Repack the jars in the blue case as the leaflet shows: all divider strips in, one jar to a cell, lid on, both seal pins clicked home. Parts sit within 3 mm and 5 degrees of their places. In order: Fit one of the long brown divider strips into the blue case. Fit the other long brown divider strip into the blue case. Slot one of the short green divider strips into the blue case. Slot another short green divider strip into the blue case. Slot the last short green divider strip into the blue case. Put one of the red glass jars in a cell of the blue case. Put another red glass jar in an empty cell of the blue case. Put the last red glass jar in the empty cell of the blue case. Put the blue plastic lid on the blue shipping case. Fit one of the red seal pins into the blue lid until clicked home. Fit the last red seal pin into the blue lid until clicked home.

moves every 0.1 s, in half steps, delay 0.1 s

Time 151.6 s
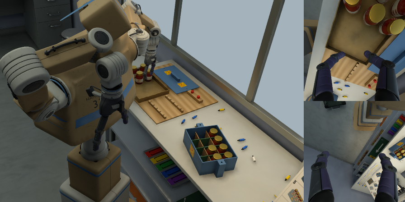C537 R484682444500600500553500585126t500426646i500574647e434616420 L516777680499600500545500589049t500533646i500468646e484669655

L498498500 B476511498
B465517497
B458520496
B455521496
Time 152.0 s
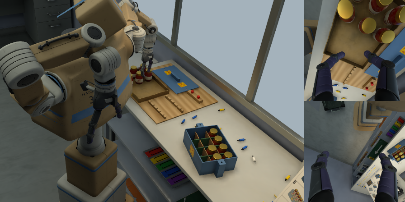C537 R475682456500600500553500585126t500426646i500574647e425616432 L509777691500600500546500589049t500533646i500468646e478669667

B458519496
B467516497
B478510498
hold
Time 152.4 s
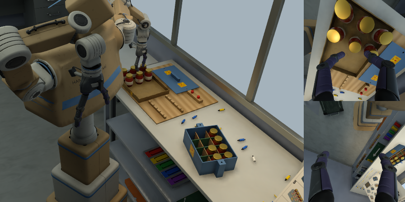C537 R466682469500600500554500584126t500426646i500574647e417616444 L503777704500600500547500588049t500533646i500468646e472669678

hold
hold
hold
hold
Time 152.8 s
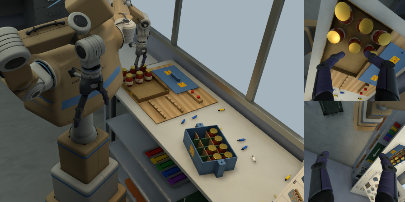C537 R466682468500600500554500584126t500426646i500574647e416616446 L503777703499600500547500588049t500533646i500468646e470669680

hold
hold
hold
L499518496
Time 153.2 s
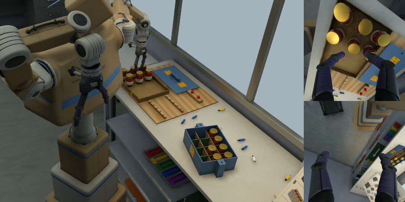C537 R465682469500600500554500584126t500426646i500574647e416616446 L502777704500600500547500588049t500533646i500468646e470669680

L501540496
L501546496
L498538498
L498520500
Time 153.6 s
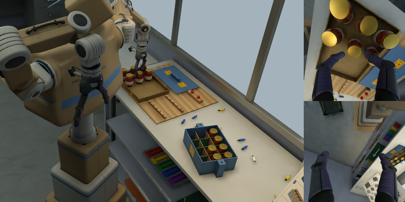C537 R466682469500600500554500584126t500426646i500574647e416616446 L503786703500600500547501588049t500533646i500468646e473676680

hold
hold
Lt500495500i500505500
R498498500
